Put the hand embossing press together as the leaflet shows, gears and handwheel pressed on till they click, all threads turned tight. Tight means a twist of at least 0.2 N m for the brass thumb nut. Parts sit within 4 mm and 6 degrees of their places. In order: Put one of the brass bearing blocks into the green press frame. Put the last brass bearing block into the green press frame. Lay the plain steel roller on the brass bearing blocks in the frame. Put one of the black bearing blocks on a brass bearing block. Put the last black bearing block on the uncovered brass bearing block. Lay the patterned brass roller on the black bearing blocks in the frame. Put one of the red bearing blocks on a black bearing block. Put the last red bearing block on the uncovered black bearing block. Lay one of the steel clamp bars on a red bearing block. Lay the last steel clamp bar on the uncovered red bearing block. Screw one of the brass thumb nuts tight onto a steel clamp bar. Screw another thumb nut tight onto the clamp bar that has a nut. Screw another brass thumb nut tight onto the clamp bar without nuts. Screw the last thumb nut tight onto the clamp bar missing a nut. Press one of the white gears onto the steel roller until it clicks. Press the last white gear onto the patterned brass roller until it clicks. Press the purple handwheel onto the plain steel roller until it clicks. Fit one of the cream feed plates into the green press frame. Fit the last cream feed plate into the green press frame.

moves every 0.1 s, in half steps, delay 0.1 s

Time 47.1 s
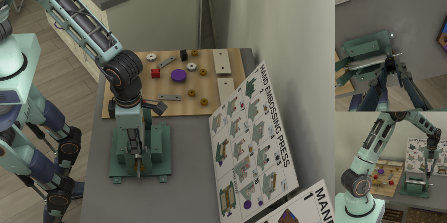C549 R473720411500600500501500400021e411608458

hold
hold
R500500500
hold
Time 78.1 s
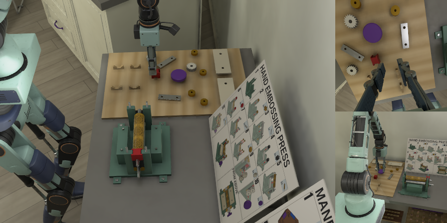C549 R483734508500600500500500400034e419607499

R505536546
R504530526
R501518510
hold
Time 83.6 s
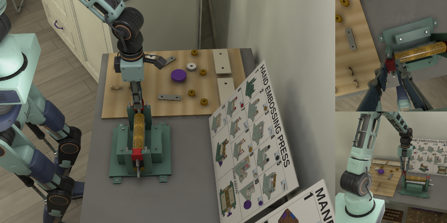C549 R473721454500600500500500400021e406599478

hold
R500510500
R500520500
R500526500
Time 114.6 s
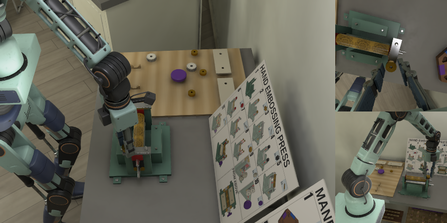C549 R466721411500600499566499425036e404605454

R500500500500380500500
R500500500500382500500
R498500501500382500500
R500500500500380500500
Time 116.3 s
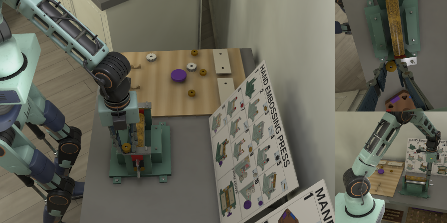C549 R466721411500600499599500488025e401606450

R500502500500618500500
R500502500500618500500
R500502500500620500500
R500502500500618500500
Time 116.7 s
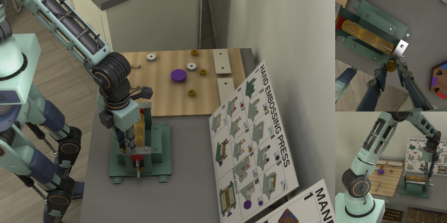C549 R466721411500600500552499415025e405605455

R500502500500618500500
R500502500500618500500
R500502500500620500500
R500502500500618500500
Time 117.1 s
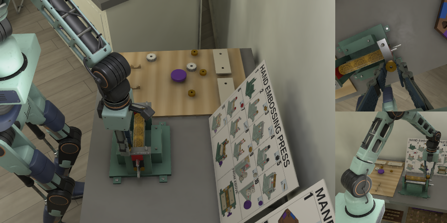C549 R466721411501600499466500406025e409605461

R500502500500616500500
R500502500500620500500
R500502500500618500500
R500502500500618500500
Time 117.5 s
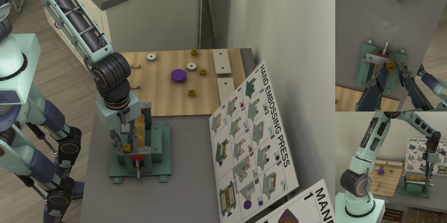C549 R466721411501600499406500467025e413606466

R500502500500620500500
R500502500500620500500
R500502500500618500500
R500502500500618500500
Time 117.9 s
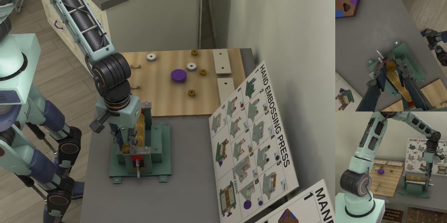C549 R466721411500600499415501553025e418608471

R500502500500618500500
R500502500500620500500
R500500500500620500500
R500500500500618500500
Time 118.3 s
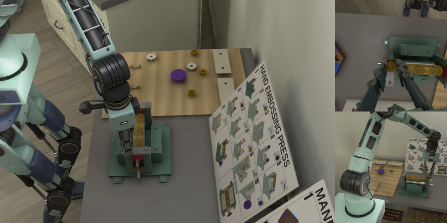C549 R466721411501600500489500599025e423611477

R500500500500612500511
R500500500500570500500
hold
hold
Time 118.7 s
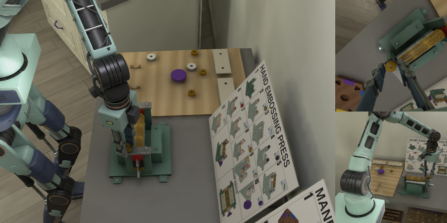C549 R466721412501600499541500591036e426613481

R500500500500492500500
R500500500500450500500
R499500498498406501500
R500500500498386501500
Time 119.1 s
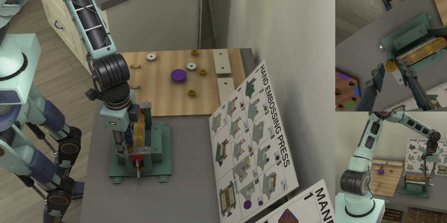C549 R466721411500600499505501600036e424611478

R500500500500382500500
R500500500500382500500
R500500500500384500500
R500500500501380502500
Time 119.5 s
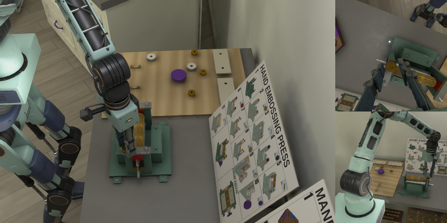C549 R466721411500600499426501567036e418608472

R500500500500380500500
R500500500500382500500
R498500501500382500500
R500500500500384500500
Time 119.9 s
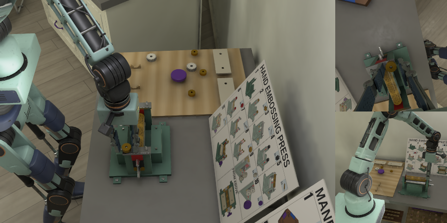C549 R466721411500600499401500483036e414606467

R500500500500382500500
R500500500500382500500
R500500500500382500500
R500500500500384500500
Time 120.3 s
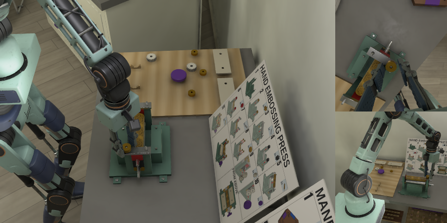C549 R466721411501600499452500412036e409605461

R500500500500384500500
R500500500500382500500
R500500500500382500500
R500500500498382501500
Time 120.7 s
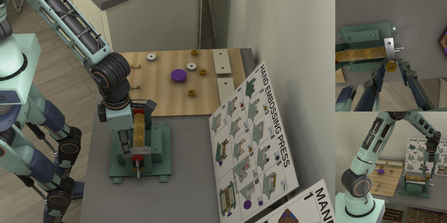C549 R466721411501600499537499407036e405605456

R500500500498380501500
R500500500500380500500
R500500500501382502500
R500500500500382500500
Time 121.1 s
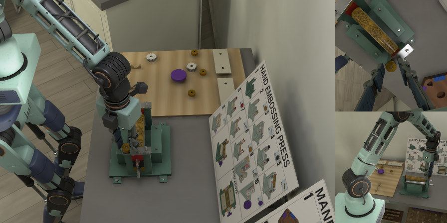C549 R466721411500600499596500471036e402606451

R500500500500380500500
R500500500500382500500
R500500500500388500477
R500502500500430500500
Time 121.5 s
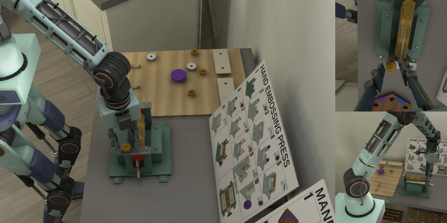C549 R466721411500600499583500556036e398607446

hold
hold
R500498500500500500500
hold
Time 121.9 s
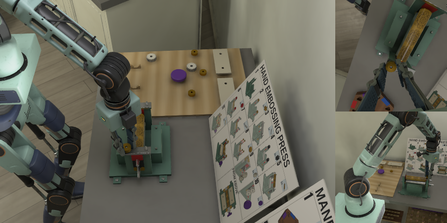C549 R466721411500600499577500564025e397607445

hold
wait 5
R500498500500550500500
R500498500500600500500
R500498500500618500500
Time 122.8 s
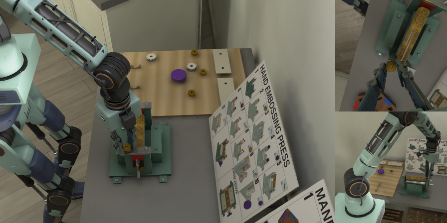C549 R466721411500600499591500542025e399606447

R500498500500618500500
R500498500500618500500
R500498500500620500500
R500498500500618500500
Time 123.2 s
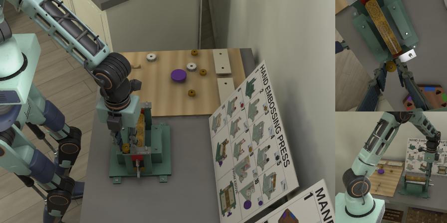C549 R466721411500600500590500456025e403605453

R500498500500618500500
R500498500500618500500
R500498500500620500500
R500498500500618500500
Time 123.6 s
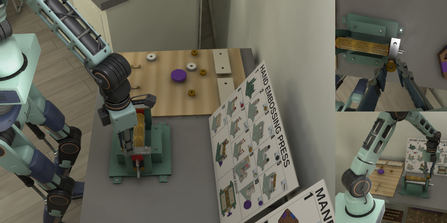C549 R466721411500600500522500402025e407605458

R500498500500618500500
R500498500500618500500
R500498500500618500500
R500498500500620500500
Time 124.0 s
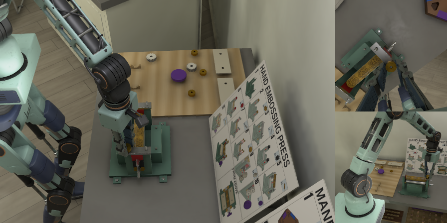C549 R466721411501600500437500422025e411606463

R500498500500618500500
R500498500500620500500
R500498500500618500500
R500498500500620500500
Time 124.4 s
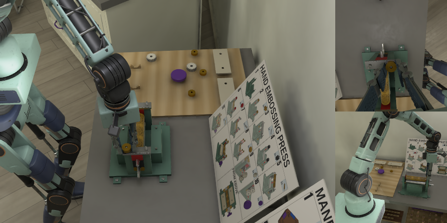C549 R466721411501600500400501500025e415607468

R500498500500620500500
R500498500500618500500
R500498500500618500500
R500498500500620500500
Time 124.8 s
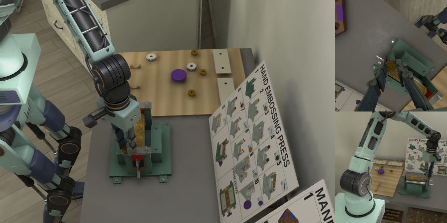C549 R466721411501600500438501578025e420609474

R500498500500618500500
R500498500500618500500
R500496500500610500511
R500496500500570500500
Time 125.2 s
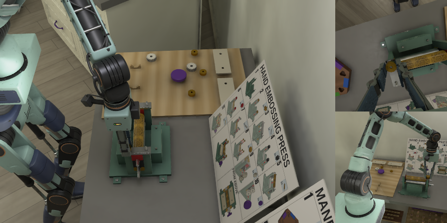C549 R466722411501600499521500598025e425613480

R500496500500524500500
hold
R499502498500492500500
R498502501500450500500
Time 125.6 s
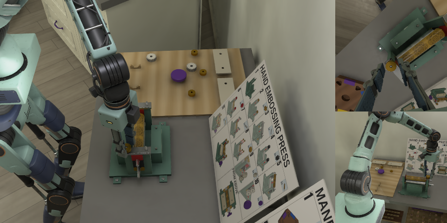C549 R466721411501600499540500591036e426613480

R498500501500406500500
R500500500500386500500
R502500499498382501500
R500500500498380501500
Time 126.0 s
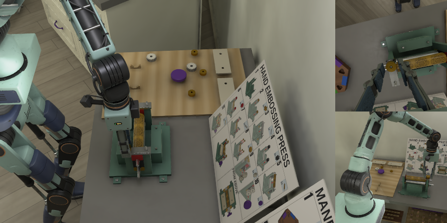C549 R466721411501600499472501596036e421610475

R500500500500382500500
R500500500501382502500
R500500500500380500500
R500500500500382500500
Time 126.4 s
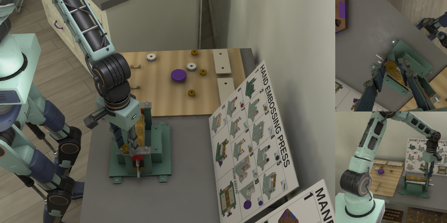C549 R466721411500600499408500539036e416607469

R498500501500380500500
R500500500500382500500
R500500500500382500500
R500498500500382500500
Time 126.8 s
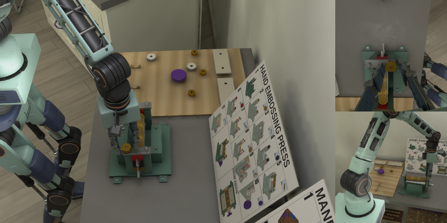C549 R466721411501600499413500452036e411606464

R500500500500382500500
R500500500501382502500
R500500500501382502500
R500500500500380500500
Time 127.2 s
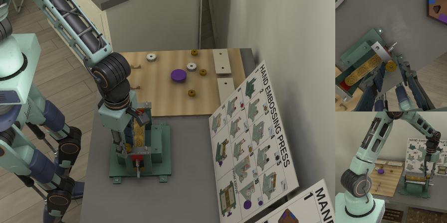C549 R466721411500600500483500401036e407605459

R500500500500382500500
R500500500500382500500
R500502500500382500500
R500500500500380500500
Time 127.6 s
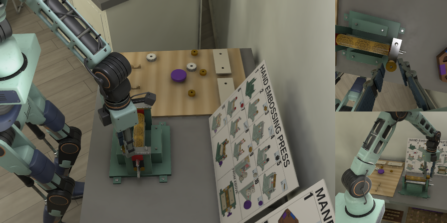C549 R466721411500600499566499425036e404605453

R500500500500382500500
R500500500500382500500
R500500500500382500500
R500500500500382500500
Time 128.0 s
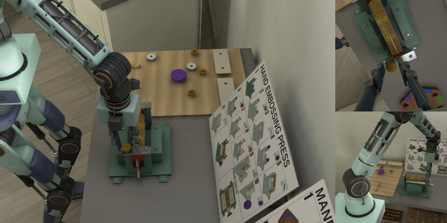C549 R466721411500600499600500506036e400606448

R500500500500392500478
R498500501500432500500
hold
hold
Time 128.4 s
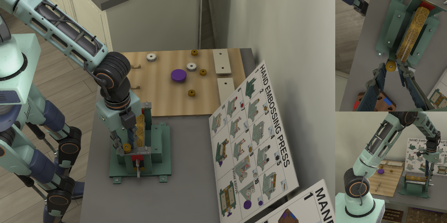C549 R466721411500600499577501564026e397607445

R500500500
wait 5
R500502500
hold
hold
R500502500502548499500
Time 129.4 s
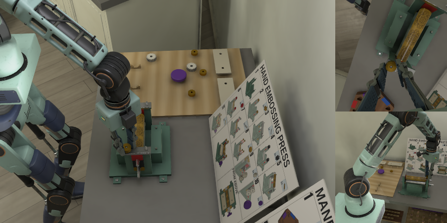C549 R466721411500600499577500564025e397607445

R500502500502598499500
R500502500500618500500
R500502500500620500500
R500502500500618500500
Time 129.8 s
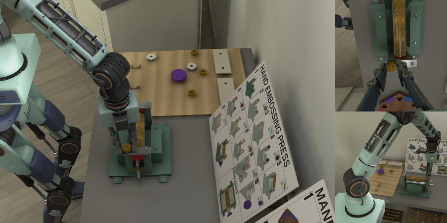C549 R466721411501600499600499500025e401606450

R500502500500620500500
R500502500500618500500
R500502500500620500500
R500502500500620500500
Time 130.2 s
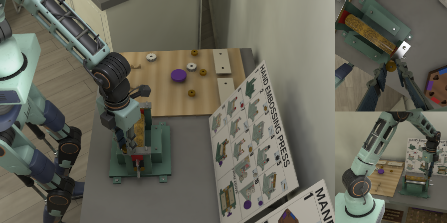C549 R466721411501600499562499421025e405605455

R500502500500618500500
R500502500500618500500
R500502500500620500500
R500502500500620500500
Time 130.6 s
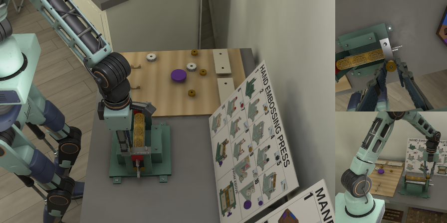C549 R466721411501600499477499403025e409605461

R500502500500618500500
R500502500502616499500
R500502500502618499500
R500502500500620500500
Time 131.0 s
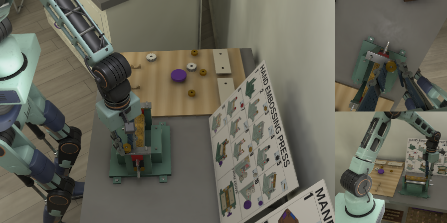C549 R466721411501600499410500457025e413606466

R500502500500618500500
R500502500500618500500
R500502500500618500500
R500502500500618500500
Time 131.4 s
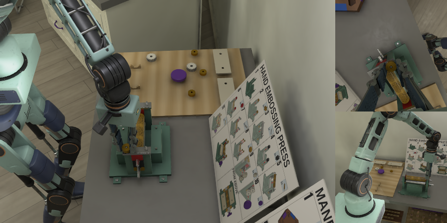C549 R466721411500600499410501544025e418608471

R500502500500618500500
R500502500500620500500
R500502500500620500500
R500502500500618500500
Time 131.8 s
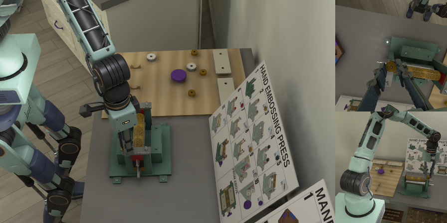C549 R466721411501600499479501598025e423611477

R500502500500608500511
R500502500500568500500
R500502500500524500500
hold
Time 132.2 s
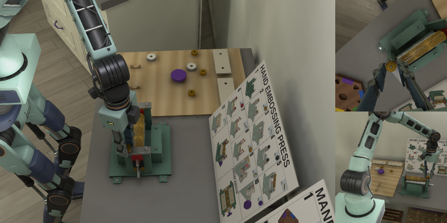C549 R466722412501600499541500591036e426613481

R500500500500492500500
R500500500500452500500
R500500500500412500500
R500500500500394500500
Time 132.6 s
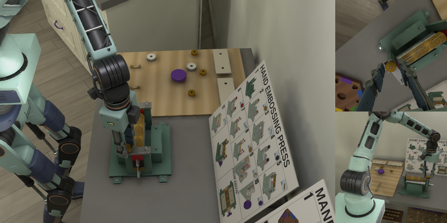C549 R466722412501600499518500598036e424612478

R500498500498392501500
R500498500498390501500
R500500500500392500500
R500500500500392500500
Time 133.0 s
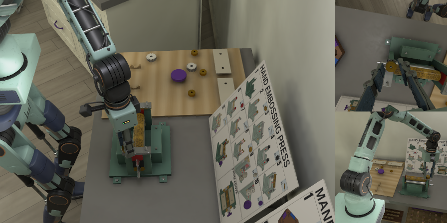C549 R466722412500600499440501580036e419609473

R500500500500390500500
R500500500501392502500
R500500500501390502500
R500500500500390500500
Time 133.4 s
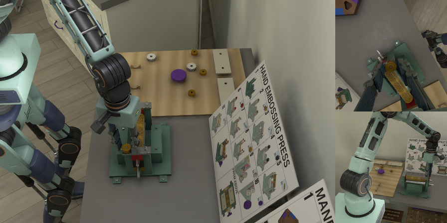C549 R466722411500600499401500510036e415607468

R500500500500390500500
R500500500500390500500
R500500500500390500500
R500500500500390500500
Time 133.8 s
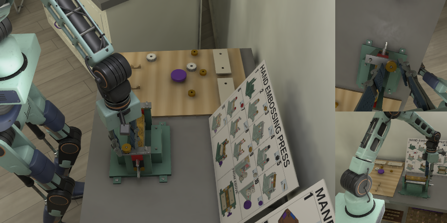C549 R466722411500600499426500433036e410605463

R500500500500392500500
R500500500500392500500
R500500500501390502500
R500500500501390502500
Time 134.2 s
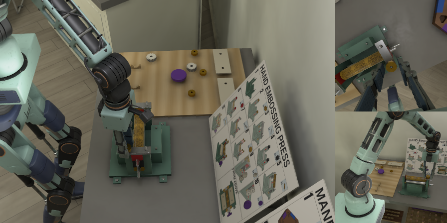C549 R466722411501600499499499400036e407605458

R500502500500392500500
R500500500500392500500
R500500500500390500500
R500500500500392500500
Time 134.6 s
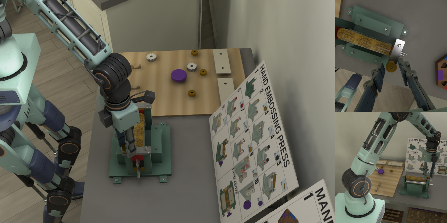C549 R466721411500600499573499431036e403606453

R498500501500388500500
R500500500500392500500
R500500500500400500477
R500500500500436500500
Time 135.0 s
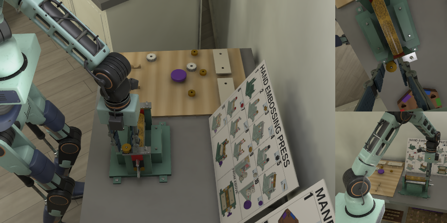C549 R466722411500600499600500507036e400606448

hold
hold
R500500500
hold
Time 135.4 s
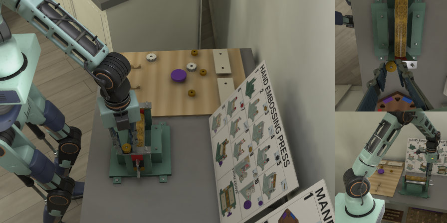C549 R466722411500600499597500526025e399606448

hold
hold
R500500500502548499500
R500502500502594499500
R500502500500610500500
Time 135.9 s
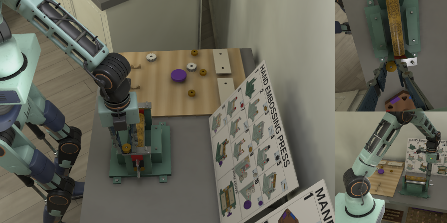C549 R466722411501600500600499491025e401606449

R500502500500612500500
R500502500500612500500
R500502500500614500500
R500502500500614500500
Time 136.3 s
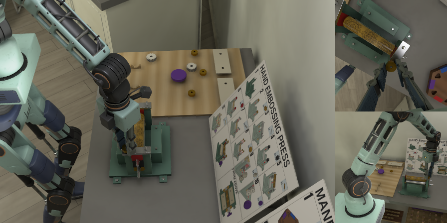C549 R466722411501600500559499419025e404605455

R500502500500614500500
R500502500500614500500
R500502500500614500500
R500502500500612500500
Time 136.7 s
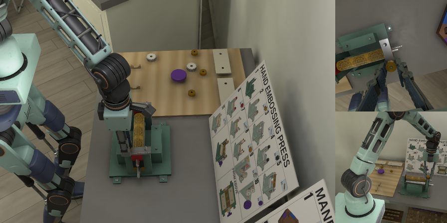C549 R466722411501600499478499402025e408605460

R500502500500614500500
R500502500500612500500
R500502500500614500500
R500502500500616500500
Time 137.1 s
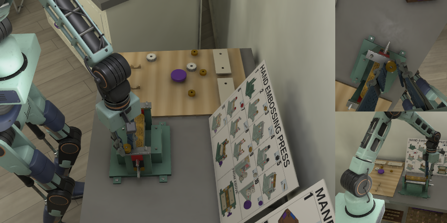C549 R466722411500600499412500452025e412606465

R500502500502614499500
R500502500502614499500
R500502500500614500500
R500502500500612500500
